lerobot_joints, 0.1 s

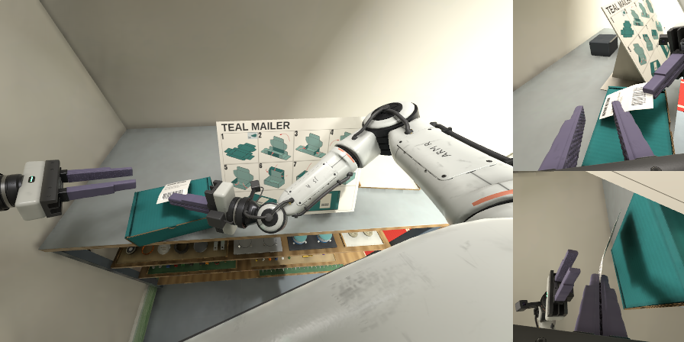R joints 80 30 -123 121 -42 -48 42, 441 88 934, 59 80 -15, -28 2 -96, 0. L joints 71 67 -82 91 -33 51 -82, 522 189 972, 23 -88 -42, -97 -26 0, 40. Torso joints 352. Base. Head -20 49. Camera 143 -27 1319, 62 -23 -75, -34 -94 0
{"right_j1.pos": 79.9, "right_j2.pos": 29.6, "right_j3.pos": -123.0, "right_j4.pos": 120.6, "right_j5.pos": -42.1, "right_j6.pos": -47.8, "right_j7.pos": 41.9, "right_grip.pos": 0, "left_j1.pos": 70.6, "left_j2.pos": 66.8, "left_j3.pos": -81.5, "left_j4.pos": 90.9, "left_j5.pos": -32.6, "left_j6.pos": 50.7, "left_j7.pos": -81.5, "left_grip.pos": 31, "t1.pos": 352.3, "forward.pos": 0.0, "left.pos": 0.0, "turn_left.pos": 0.0, "pan.pos": -20.2, "tilt.pos": 48.7}

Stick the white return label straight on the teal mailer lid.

{"right_j1.pos": 78.0, "right_j2.pos": 29.3, "right_j3.pos": -123.1, "right_j4.pos": 119.0, "right_j5.pos": -44.1, "right_j6.pos": -47.7, "right_j7.pos": 42.5, "right_grip.pos": 0, "left_j1.pos": 68.3, "left_j2.pos": 66.0, "left_j3.pos": -83.0, "left_j4.pos": 95.1, "left_j5.pos": -33.8, "left_j6.pos": 44.1, "left_j7.pos": -81.4, "left_grip.pos": 0, "t1.pos": 353.8, "forward.pos": -0.1, "left.pos": 0.0, "turn_left.pos": 0.0, "pan.pos": -20.1, "tilt.pos": 48.7}
